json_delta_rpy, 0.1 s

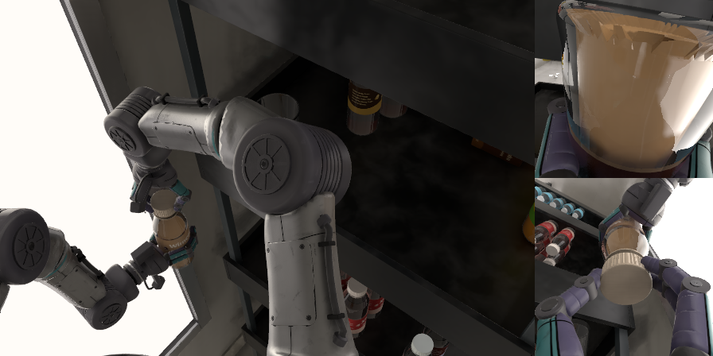R 371 -24 1162, 3 6 -100, 20 98 7, 26, tips 0 -19 95, 8 17 96, -8 21 96. L 397 -41 1057, 64 -76 -1, 76 64 -1, 12, tips 0 15 93, 8 -7 93, -8 -9 93. Camera -86 -173 1771, 62 0 -78, -9 -99 -7

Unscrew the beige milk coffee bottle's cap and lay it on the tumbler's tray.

{"right": {"position": {"x": 0.2, "y": -0.4, "z": 0.1}, "rotation": {"roll": -0.6, "pitch": -0.7, "yaw": 11.8}, "grip": 0.14}, "left": {"grip": 0.00}}
